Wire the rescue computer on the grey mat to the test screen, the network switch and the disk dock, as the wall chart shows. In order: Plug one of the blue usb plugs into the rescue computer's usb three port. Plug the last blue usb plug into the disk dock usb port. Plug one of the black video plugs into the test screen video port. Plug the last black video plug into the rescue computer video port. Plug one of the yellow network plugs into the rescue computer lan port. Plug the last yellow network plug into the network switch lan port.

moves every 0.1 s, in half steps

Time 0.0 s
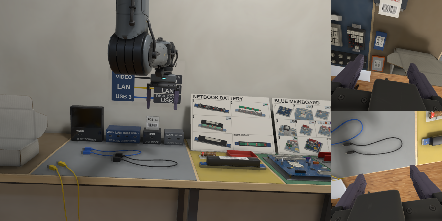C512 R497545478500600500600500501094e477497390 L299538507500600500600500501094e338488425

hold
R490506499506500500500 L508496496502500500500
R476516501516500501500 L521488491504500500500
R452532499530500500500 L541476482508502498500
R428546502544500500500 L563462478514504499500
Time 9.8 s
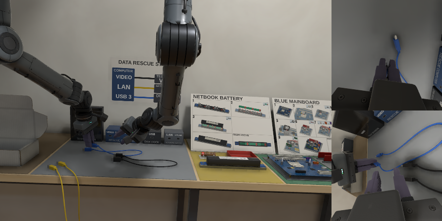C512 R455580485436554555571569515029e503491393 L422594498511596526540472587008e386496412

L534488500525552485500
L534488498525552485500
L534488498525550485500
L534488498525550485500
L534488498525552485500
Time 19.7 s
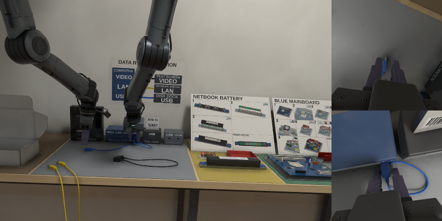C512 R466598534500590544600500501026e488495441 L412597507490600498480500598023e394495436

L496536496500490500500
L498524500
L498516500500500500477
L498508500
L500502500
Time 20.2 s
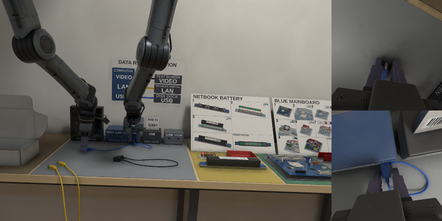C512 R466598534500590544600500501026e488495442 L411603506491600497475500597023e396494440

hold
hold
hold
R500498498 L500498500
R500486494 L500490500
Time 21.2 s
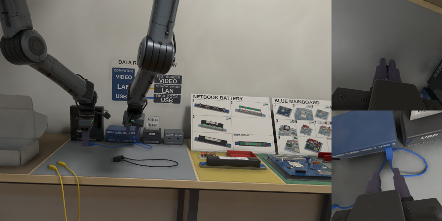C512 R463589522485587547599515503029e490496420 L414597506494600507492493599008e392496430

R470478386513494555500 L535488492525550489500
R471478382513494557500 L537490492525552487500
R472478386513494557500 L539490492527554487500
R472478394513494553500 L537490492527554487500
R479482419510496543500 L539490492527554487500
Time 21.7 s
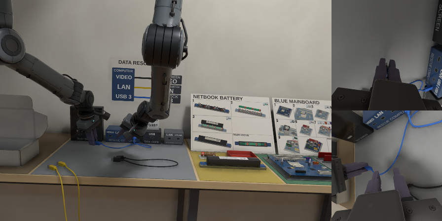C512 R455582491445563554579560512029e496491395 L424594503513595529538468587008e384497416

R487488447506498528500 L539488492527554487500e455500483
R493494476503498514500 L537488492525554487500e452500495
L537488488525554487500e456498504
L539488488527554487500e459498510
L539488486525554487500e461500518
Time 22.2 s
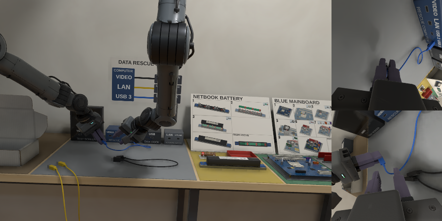C512 R454580484436554555571569515029e499490393 L435590500541583537569445548008e372496415

L539488486525554487500e464500528
L537488488525552487500
L535488486525550489500
R500500500 L531488486523546489500
L523492489516536493500
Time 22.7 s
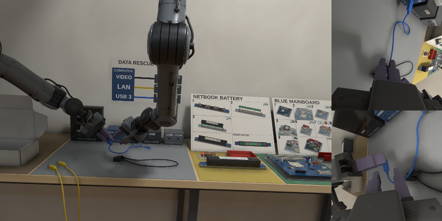C512 R454580484436554555571569515029e499490393 L445587496566570529573432498008e365496424

L514494493510524495500
hold
hold
L500500500500500500500
hold
hold
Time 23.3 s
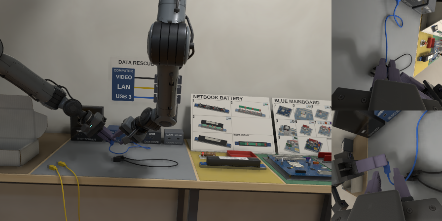C512 R454580484436554555571569515029e499490393 L447586495570567525571431487008e364496427

hold
hold
R500502502
hold
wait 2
R492506498
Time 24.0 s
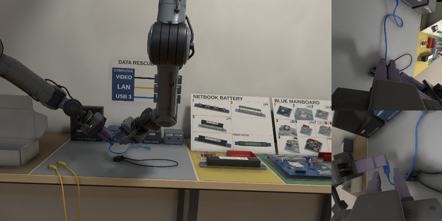C512 R454581484436554555571569515029e499491393 L447586495570567525571431487008e364496427

R484514497500498500500
R474522501502498500500
R472528506502498500500
R471526510
R475520515
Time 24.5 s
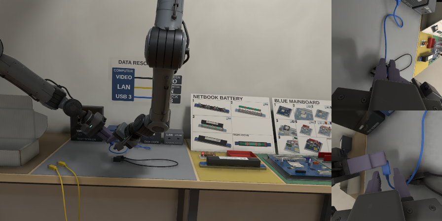C512 R447587486435553555571569516029e497493399 L447586495570567525571431487008e364496427

R483514513
R489508509
R496502506
hold
hold
R500500500500500500471
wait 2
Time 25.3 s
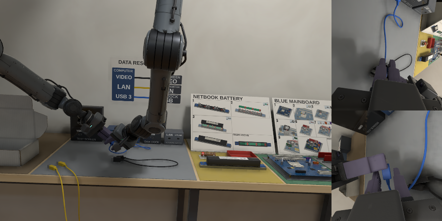C512 R445589488435553554571569516029e496494403 L447586495570567525571431487008e364496427

hold
hold
R500500500
hold
hold
L500502500500500500511
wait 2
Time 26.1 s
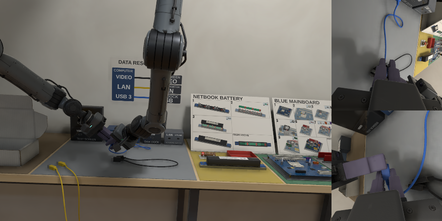C512 R445589488435554554571569516015e496494403 L447586495570567525571431487008e364496427

hold
hold
hold
L496494500
L488486497
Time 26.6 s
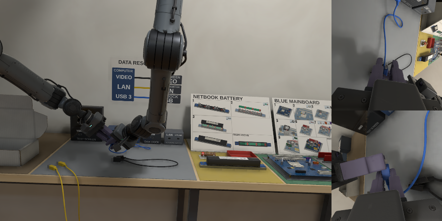C512 R445589488435553554571569516015e496494403 L446585495570567525571431487019e363496427

L475480489504496500514
L463476478512490499500
R506502504498500496500 L462480468520482495500
R517502513499500490500 L468488462526472493500
R536504530497502482500 L474496464528472494500
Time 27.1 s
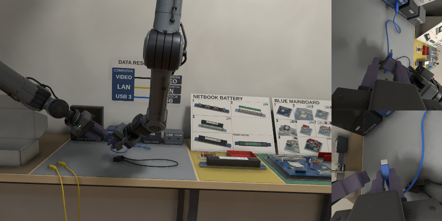C512 R447589490438557554574565516015e496494403 L437581487566559546571431487033e357493409

R557508547494504470500 L482498471522480495500
R573510564490506461500 L489498487514486499500
R582510571488506457500 L496500498
R588510573489506453500
R586508573491506453500
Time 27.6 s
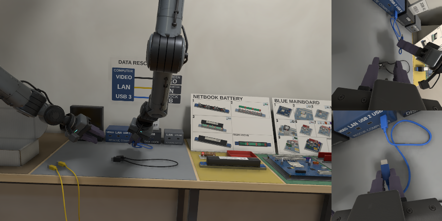C512 R469592508467580550594534507015e497495407 L435581484563554556571431487033e359491401

R584508573490508455500
R582510569490506455500 L500500500
R569514562490504463500
R549518551493504474500
R530520536497504482500
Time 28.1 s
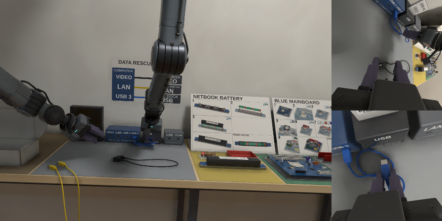C512 R487596524498590544600502501015e499497424 L435580485563554556571431487033e359491401

R513516519
R504510508
R500506504
hold
hold
hold
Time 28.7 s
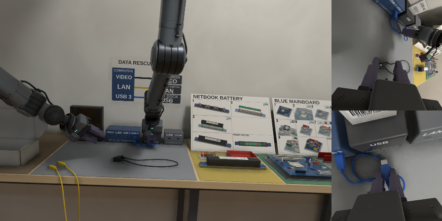C512 R488598526500590544600500500015e499497429 L435581484563554556571431487033e359491401

R500500508
R499500516
R499498526
R498500530
R498500528
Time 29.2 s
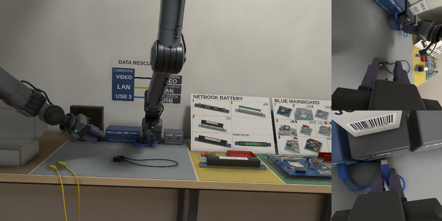C512 R488598532500590544600500500015e499497434 L435581485563554556571431487033e359491401

R499498524
R501500522
R500496528
R501496526
R500496528
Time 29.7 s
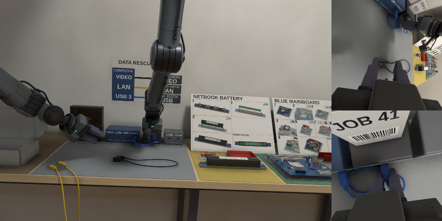C512 R488599535500590543600500501015e498496439 L435581484563554556571431487033e359491401

R501496524
hold
hold
R499498514
R500498508
R500500502
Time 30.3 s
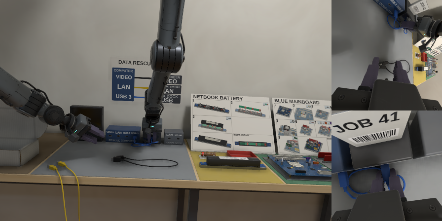C512 R488599535500590543600500501015e498496439 L435581484563554556571431487033e359491401

R500500498
R500500496
hold
hold
R500500496500500500511
hold
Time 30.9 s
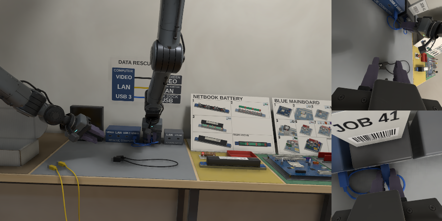C512 R488599535500590544600500501015e498496438 L435580485563554556571431487033e359491401

hold
hold
hold
hold
R500494498 L494500500
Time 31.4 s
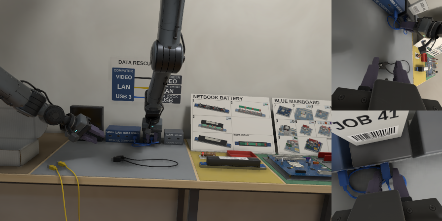C512 R488598535500590544600500501026e498496438 L435581485563554556571431487033e359491401

R498482494 L484500499
R495470482498494498500 L472500500
R488464469496486498500 L464500500
R476468457494472496500 L466500498
R463482446492458492500 L470500498
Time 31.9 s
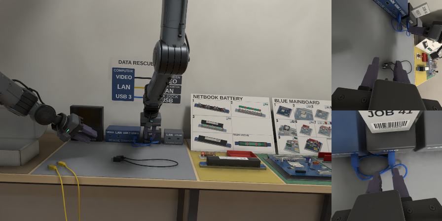C512 R484590527496591541599497516026e501497428 L427581484563554556571431487033e354490400

R455492437490448491500 L480500501
R452498433488442491500 L490500501
R452500431489442489500
R450502431489442489500
R450502433489440489500
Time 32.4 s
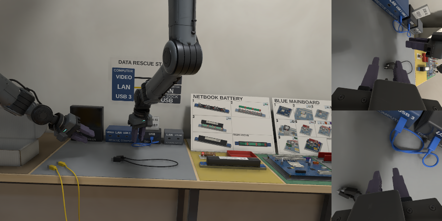C512 R470590508487596526575493566026e509497420 L425581485563554556571431487033e353489400

R452500433489440489500
R452498431488442491500
R454500429488442491500
R454500433489442489500
R457500438489446489500
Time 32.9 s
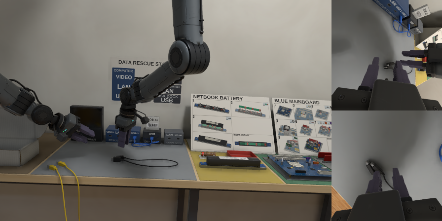C512 R457590489488599508528496596026e514496421 L425581485563554556571431487033e353489400

R465500448490454491500
R476500463492468496500
R487500479496482498500
hold
R498500500
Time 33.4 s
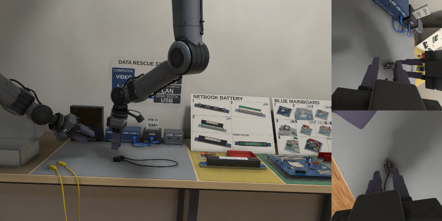C512 R452590482490600501507500600026e514496423 L425581485563554556571431487033e353489400

hold
hold
hold
R498508500
R494516502
R488524503500498500500
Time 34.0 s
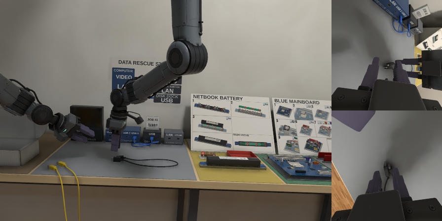C512 R451592482490599501507500600026e513497424 L425581485563554556571431487033e353489400

R486532503
R488538501
R490538501
R494530502
R498522500
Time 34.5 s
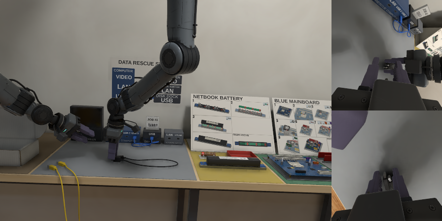C512 R449601483490600501506500600026e508497430 L425581485563554556571431487033e353489400

R500518498
R498512500500498500474
hold
R500500500500500500500
hold
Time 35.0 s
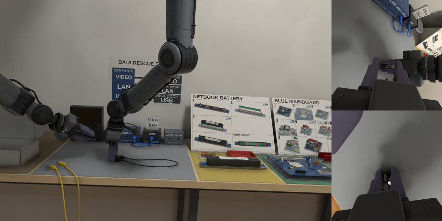C512 R448604483490600501505500600018e507497431 L425581485563554556571431487033e353489400

hold
hold
hold
hold
hold
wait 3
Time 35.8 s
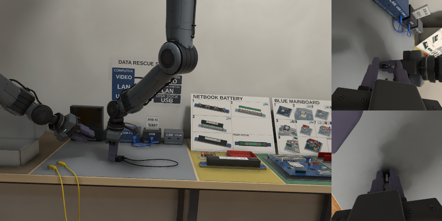C512 R448604483490600501506500600014e507497431 L425581485563554556571431487033e353489400

hold
hold
hold
hold
hold
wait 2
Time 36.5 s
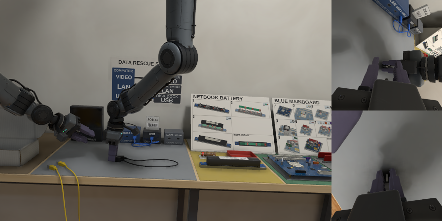C512 R448604483490600501506500600014e507497431 L425581485563554556571431487033e353489400

hold
hold
hold
hold
hold
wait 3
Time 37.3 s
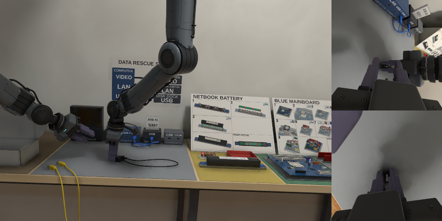C512 R448604483490600501506500600014e507497431 L425581485563554556571431487033e353489400

hold
hold
hold
hold
hold
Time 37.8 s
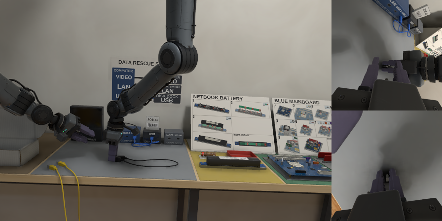C512 R448604483490600501506500600013e507497431 L425581485563554556571431487033e353489400

hold
hold
hold
hold
hold
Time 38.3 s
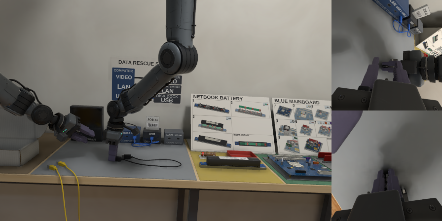C512 R448604483490600501506500600009e507497431 L425581485563554556571431487033e353489400

hold
R500498500
R500490500
R500480502498504502500e501500482
R498472502496512508500
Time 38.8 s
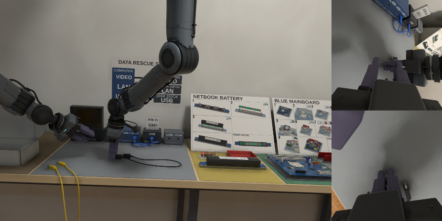C512 R448600483489599500508501600009e507497430 L425581485563554556571431487033e353489400

R494468504493522514500
R492474508489534519500
R489482511485544525500
R487486513482550527500
R489488513482552529500
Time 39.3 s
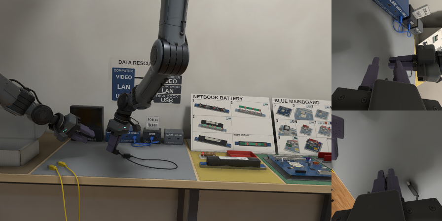C512 R446594486467594496543519588009e500497421 L425581485563554556571431487033e353489400

R489486513484552529500
R489486513484552529500
R489486515482552529500
R489486517482552529500 L502500500
R489486519484552529500e476496503 L510500501
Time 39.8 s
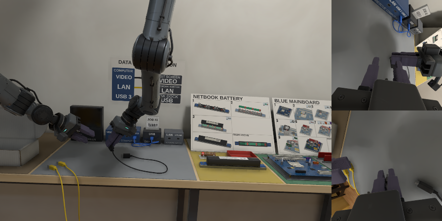C512 R443590490442581506570547554009e487496418 L425581485563554556571431487033e353489400

R491486518484550529500e496500504 L522500499
R493484520484548529500e502500502 L534500500
R495486518484546527500e506502498 L538500502
R495490514489534519500e502500496 L532500502
R498494508493522512500e496498496 L526500499
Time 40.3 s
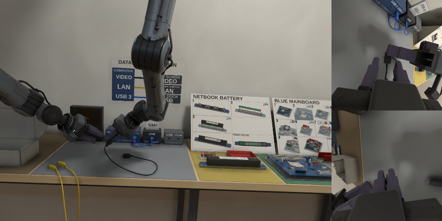C512 R441587495430568522571568518009e487496418 L434581485563554556571431487033e358491400

R496496504496512506500 L514498499
hold
hold
hold
L506508498500502498500
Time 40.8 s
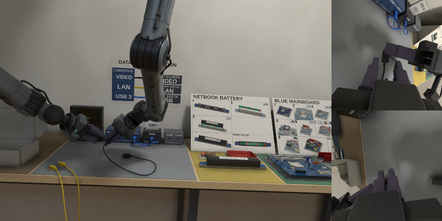C512 R441587495430567523571569514009e486495417 L435581484563554556571431487033e359491401

L514518499
L524526501498500500500
L530530502
L528526510
L523520515
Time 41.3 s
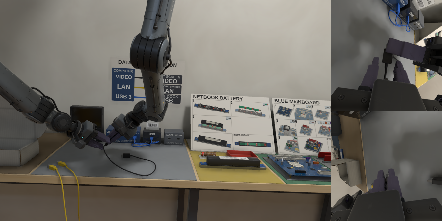C512 R441587495430567523571569514009e486495417 L442587486564554555570430487033e365494406

L515514515
L507508510
R500500500 L504504506500500498500
hold
L500500500
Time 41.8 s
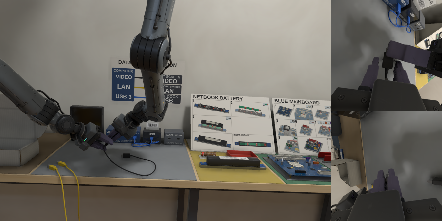C512 R441587495430567523571569514009e486495418 L444589488564553555570430487033e368495409

L500498500498500500467
L498500500
hold
hold
hold
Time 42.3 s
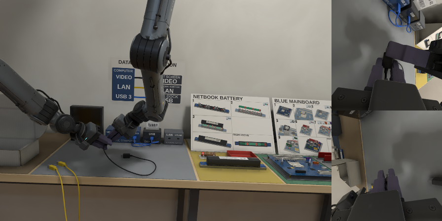C512 R441587495430567523571569514009e486495418 L444589488564554555570429487019e368495409

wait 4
R500500500500500500511
hold
L500500500
hold
hold
hold
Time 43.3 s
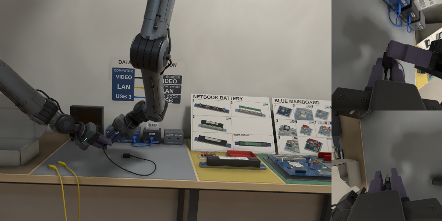C512 R441587495430567523571569514020e486495418 L443589488564554555570430487019e368495409

R502498498
R510492497
R518484495502498500504
R524480493504490496500
R527480491506480492500 L498500502500500502500
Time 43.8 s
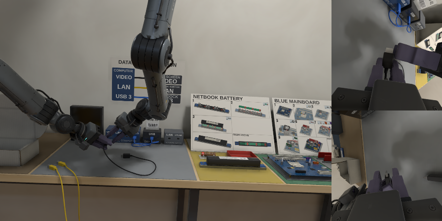C512 R445584494430568522571568518024e488495415 L444589488564554555570430487019e368495409

R521488489511468487500 L487502509500500508500
R515498487515460483500 L473504521497498514500
R509506488515454481500 L448506539495498524500
R507510488517450479500 L427508556492498536500
R505510490517450479500 L412508565490496541500e472500526
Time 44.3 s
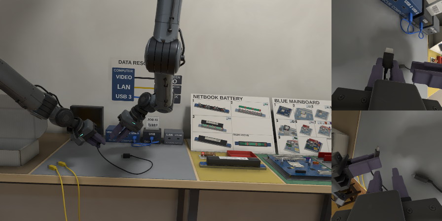C512 R448583491437577506567551553024e497497418 L433591496552567553582443491019e364495411

R507510488517450479500 L408508567490494543500e476502535
R509510488517450479500 L404508569489496545500
R509508490517450479500 L406508569489496547500
R509508490517450477500 L408508569489496545500
R510510493517450477500 L414510563490496541500
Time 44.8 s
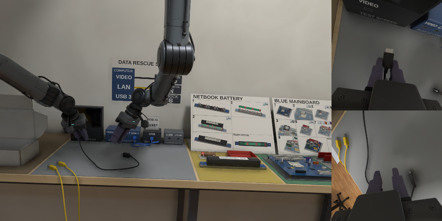C512 R451586487455589493541528587024e505497423 L407593515517587547598482498019e360495423

R508510492517450479500 L433516554492496532500
R508508492517450479500 L455520546495496522500
R511508491517450479500 L476520529497498512500
R510508493517450479500 L493514514
R508508494517454479500 L498508504500500502500
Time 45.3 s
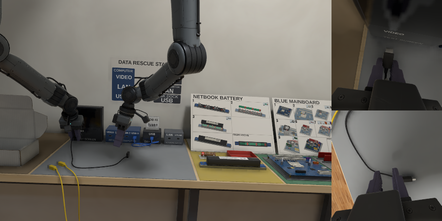C512 R453589485478597492499507600024e514496430 L396597525500590544600500501019e364495435

R506508496515458481500
R506504496511468487500
R504502498506480492500
hold
R500500500500498498500
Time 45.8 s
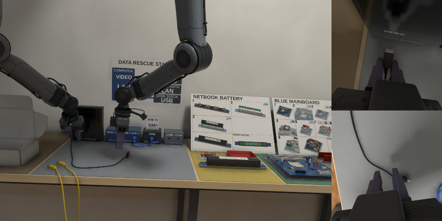C512 R455590485490599497474500596024e518495435 L396598525499590544600500501019e364495435

hold
hold
L502500508
L501500518
L500500528
